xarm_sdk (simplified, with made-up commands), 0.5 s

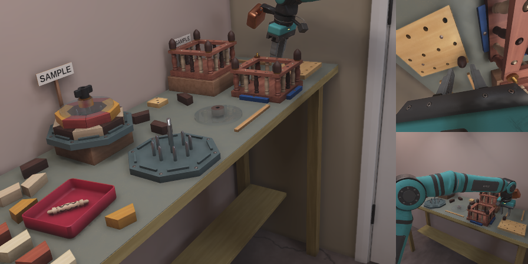R 865 -156 927, 24 4 -97, -18 98 0, 38. Camera -127 950 1324, 73 -54 -41, -63 -77 -9
arm.set_servo_cartesian([865.1, -156.3, 927.2, -179.8, 14.2, -169.6])
arm.set_gripper_position(291)

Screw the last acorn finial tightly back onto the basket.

arm.set_servo_cartesian([865.2, -154.9, 893.5, -179.8, 14.2, -169.6])
